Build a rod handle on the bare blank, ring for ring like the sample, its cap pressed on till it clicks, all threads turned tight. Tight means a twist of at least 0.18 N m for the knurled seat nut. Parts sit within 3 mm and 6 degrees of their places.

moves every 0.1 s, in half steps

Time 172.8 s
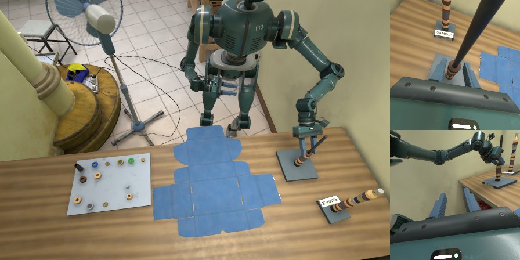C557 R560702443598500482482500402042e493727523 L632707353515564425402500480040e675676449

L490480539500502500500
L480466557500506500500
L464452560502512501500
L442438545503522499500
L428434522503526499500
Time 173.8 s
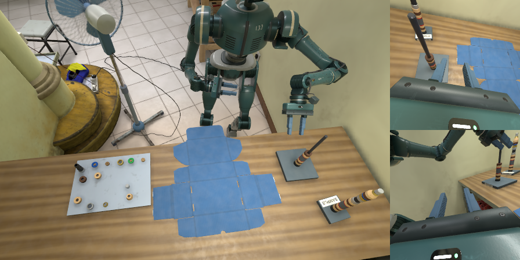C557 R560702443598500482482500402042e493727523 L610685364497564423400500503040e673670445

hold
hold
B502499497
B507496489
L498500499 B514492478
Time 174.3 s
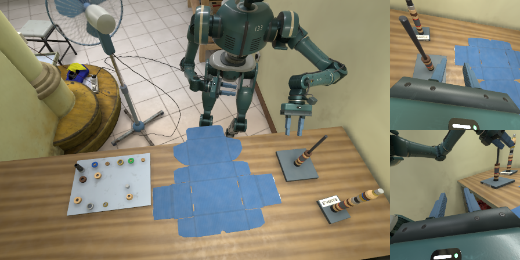C557 R558702442598500480480500402042e492727523 L606685362496564423400500505040e671669442

B521487466
B527483455
B533480445
B538477437
B542473430
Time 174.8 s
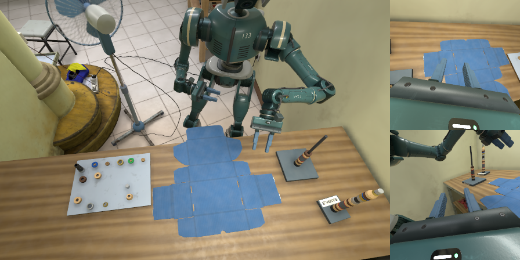C557 R531702430592500461461500408042e483727522 L563685342481564426403500524040e646669412

B544470425
B546469421
B548469419
B547469420
B546470421
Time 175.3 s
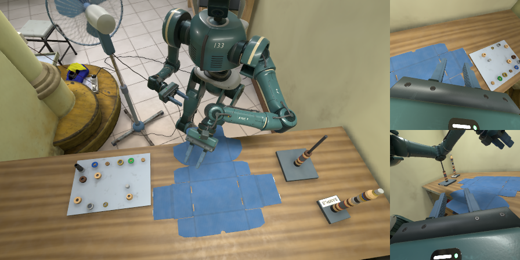C557 R487702422577500437437500423042e468727524 L493685329461564434414500551040e593669372

B544471425
B541473430
B537476438
B532480447
B526485457
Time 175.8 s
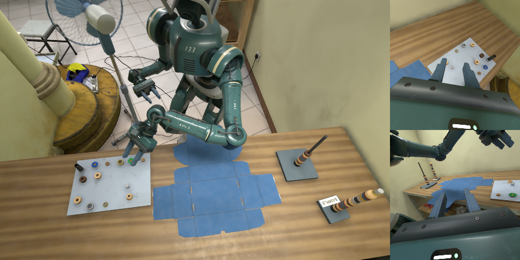C557 R452702425561500420420500439042e456727529 L436685334447564445428500569040e540669352

B519489468
B513493479
B506497490
hold
hold
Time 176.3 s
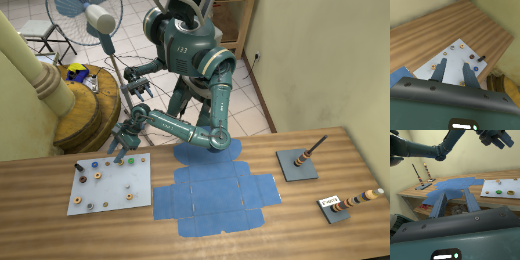C557 R444702427556500417417500444042e453727531 L424685336444564448432500573040e524669348

hold
hold
L491510500
L478524500
L461542503500502500500
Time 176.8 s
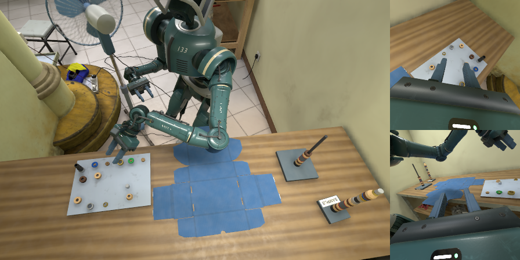C557 R444702427556500417417500444042e453727531 L420688336444564448432500573040e523671348

L449556502
L441568504500504500500
L435574505500506500500
L432580504500508500500
L431580502500508500500
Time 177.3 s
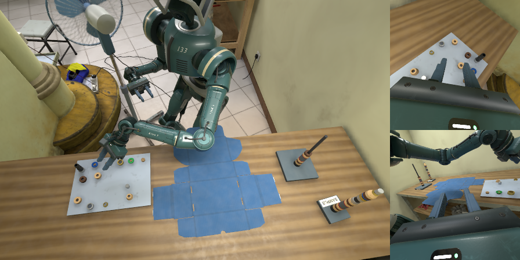C557 R444702427556500417417500444042e453727531 L404707337441564451436500576040e511678353

L436580502500508500500
L437582501500510500500
L445578499500508500500
L454572499498508501500
L470554498
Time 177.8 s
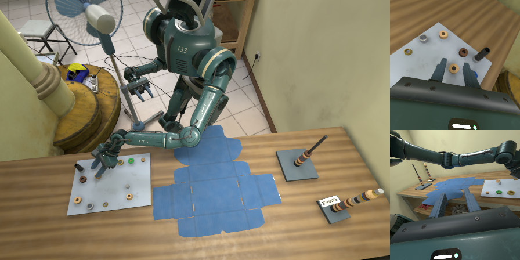C557 R444702427556500417417500444042e453727531 L389727337438564455441500581040e499685361

L483536498
L494518497
hold
L500500500
hold
L500500500
hold
L502500499
hold
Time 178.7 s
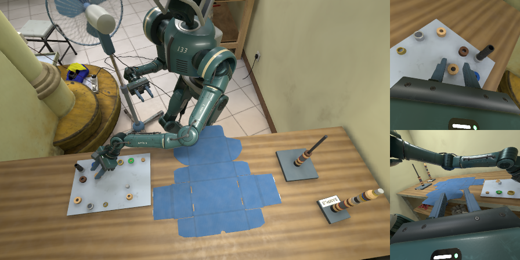C557 R444702427556500417417500444042e453727531 L388730337438564455441500581040e497687363

L502500499
hold
hold
L500514500
L498526501
L498530501
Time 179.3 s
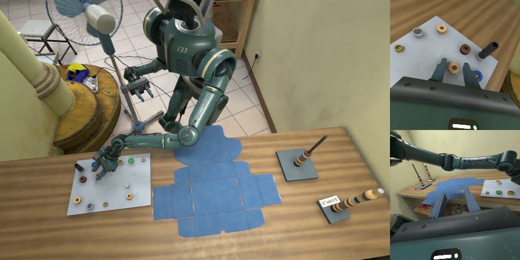C557 R444702427556500417417500444042e453727531 L388734336438564455441500581040e497688363

L498522501
L500514500
hold
hold
L500500500502500499483
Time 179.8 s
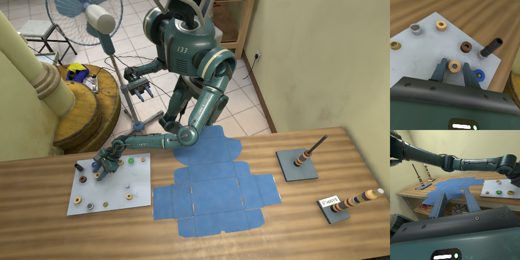C557 R444702427556500417417500444042e453727531 L388736337438564455441500581040e496689364

hold
hold
hold
L500498500
L500484500
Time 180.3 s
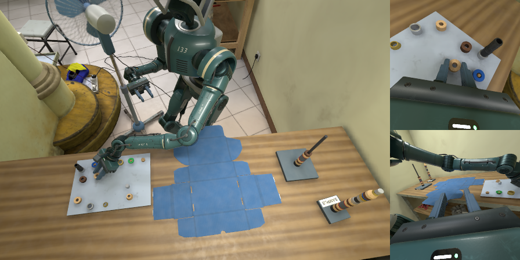C557 R444702427556500417417500444042e453727531 L388736337438565455441500581027e496688364

L502466499500500500495
L504442498
L508422498503498496500
L518408495505494493500
L528402492507492492500
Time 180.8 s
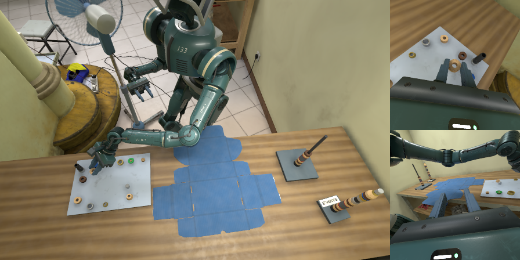C557 R444702427556500417417500444042e453727531 L391717336441567455439500579027e498682359

L537402489507490492500
L547404486503488494500
L557410484500488500500
L562414481496488505500
L561422479493488508500
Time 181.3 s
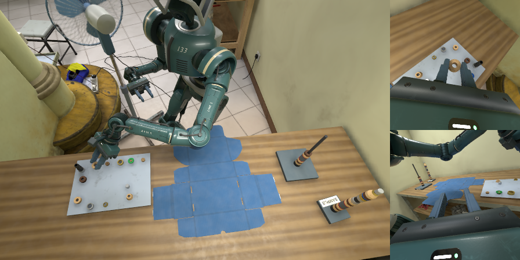C557 R444702427556500417417500444042e453727531 L405693332446568450432500573027e506672352

L556432482493490508500
L544452486496494505500
L531468490496498502500
L513486495
L504494498
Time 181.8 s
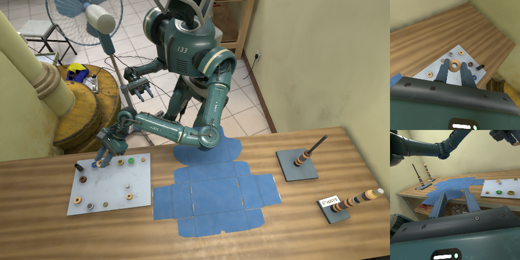C557 R444702427556500417417500444042e453727531 L413683330446564446429500570027e515668349

hold
hold
B499500501
B496502506
B490506516
B482510528
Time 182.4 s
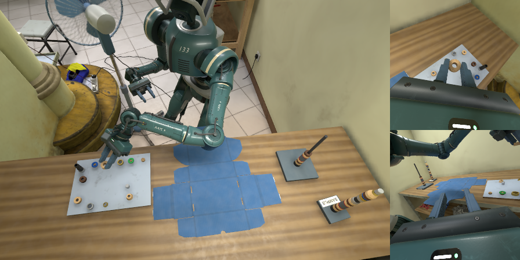C557 R448702426559500419419500441042e454727530 L420684328448564444427500568027e519668350

B474513540
B467515550
B461518560
B457520567
B453522573
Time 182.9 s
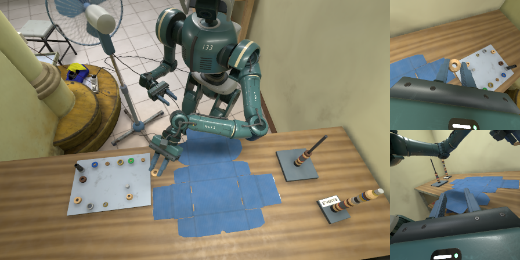C557 R480702422574500433433500426042e463727526 L473683320460564434414500552027e561668361

B450523577
B448524580
B448523580
B449523580
B451522577
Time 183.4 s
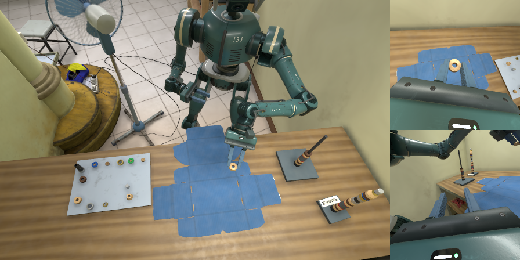C557 R525702428590500457457500410042e478727522 L547683329481564426403500525027e619668393

B454521571
B458519564
B464517556
B471515547
B477512537
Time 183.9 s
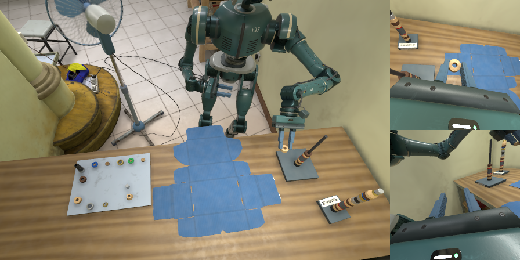C557 R553702440597500476476500403042e490727523 L594683346496564423400500505027e657668428

B484508525
B492504512
hold
hold
hold
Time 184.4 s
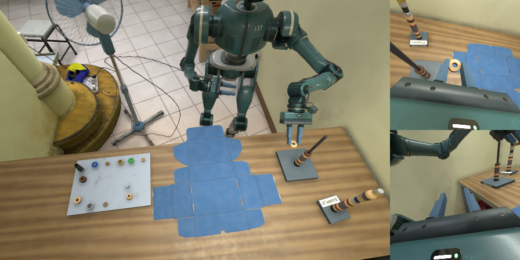C557 R559702443598500480480500402042e493727523 L605683352499564423400500501027e663668437

hold
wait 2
L510486503
L523470507500498500500
L542450513500494500500
L556436515500492500500
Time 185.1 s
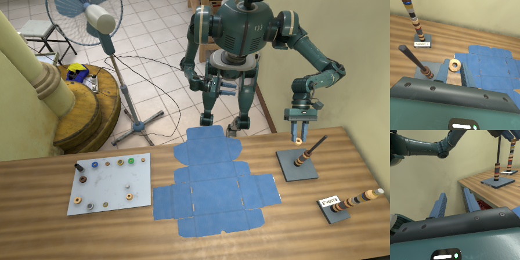C557 R559702443598500480480500402042e493727523 L609678353501564423400500499027e666665438

L568424516500488500500
L577424515500482500500
L582446504500478500500
L578474490500478500500
L553506483500484500500
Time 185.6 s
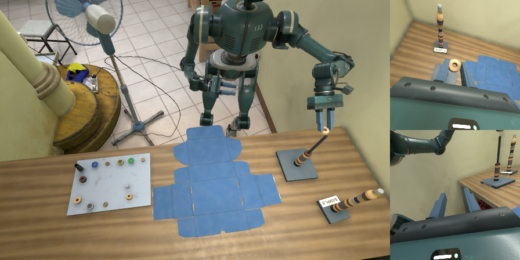C557 R559702443598500480480500402042e493727523 L629662355513564424401500483027e673659442

L524520482500492500500
L505520489
hold
hold
hold
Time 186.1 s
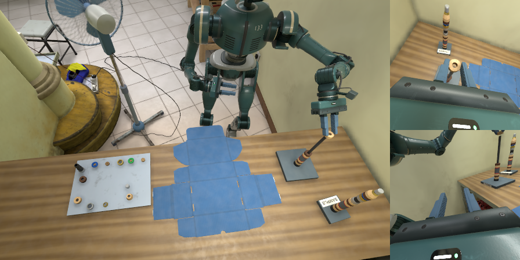C557 R559702443598500480480500402042e493727523 L632665353515564425402500480027e673660442

hold
hold
L498500499
hold
L498500499
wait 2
L499504502
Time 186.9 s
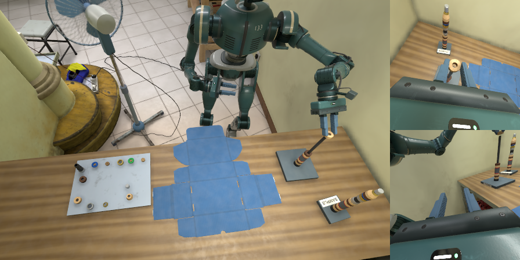C557 R559702443598500480480500402042e493727523 L632665353515564425402500480027e673660442

L498508506
L499512504
L499516502
L500528500
L500542500
